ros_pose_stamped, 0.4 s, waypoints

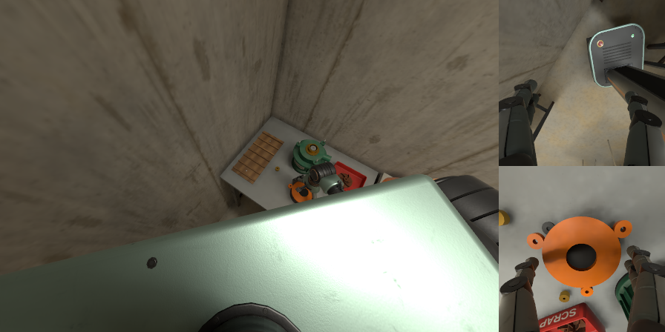R 290 -343 57, 0 0 -100, 97 25 -1, 126, tips 0 -75 145, 12 74 146, -12 74 146. L 69 275 53, 0 0 -100, -27 -96 0, 126, tips 0 75 146, 12 -74 147, -12 -74 147. Base. Camera 110 -15 867, 42 -10 -90, -23 -97 0
right_pose: {position: {x: 0.2904, y: -0.3431, z: 0.0566}, orientation: {x: -0.614, y: -0.789, z: 0.003, w: 0.000}}
right_gripper: {position: 0.1261}
right_thumb: {thumb_x: 0.0000, thumb_y: -0.0748, thumb_z: 0.1452}
right_index: {index_x: 0.0115, index_y: 0.0739, index_z: 0.1464}
right_middle: {middle_x: -0.0115, middle_y: 0.0736, middle_z: 0.1465}
left_pose: {position: {x: 0.0692, y: 0.2749, z: 0.0534}, orientation: {x: -0.991, y: 0.136, z: 0.000, w: 0.001}}
left_gripper: {position: 0.1261}
left_thumb: {thumb_x: 0.0000, thumb_y: 0.0750, thumb_z: 0.1455}
left_index: {index_x: 0.0115, index_y: -0.0736, index_z: 0.1467}
left_middle: {middle_x: -0.0115, middle_y: -0.0739, middle_z: 0.1468}
base: {forward: 0.0000, left: 0.0000, turn_left: 0.000}

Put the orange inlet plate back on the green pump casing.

right_pose: {position: {x: 0.2902, y: -0.3429, z: 0.0460}, orientation: {x: -0.613, y: -0.790, z: 0.004, w: 0.000}}
right_gripper: {position: 0.1203}
right_thumb: {thumb_x: 0.0000, thumb_y: -0.0687, thumb_z: 0.1452}
right_index: {index_x: 0.0115, index_y: 0.0683, index_z: 0.1465}
right_middle: {middle_x: -0.0115, middle_y: 0.0680, middle_z: 0.1465}
left_pose: {position: {x: 0.0697, y: 0.2749, z: 0.0534}, orientation: {x: -0.991, y: 0.136, z: 0.000, w: 0.001}}
left_thumb: {thumb_x: 0.0000, thumb_y: 0.0752, thumb_z: 0.1454}
left_index: {index_x: 0.0115, index_y: -0.0741, index_z: 0.1465}
left_middle: {middle_x: -0.0115, middle_y: -0.0740, middle_z: 0.1467}
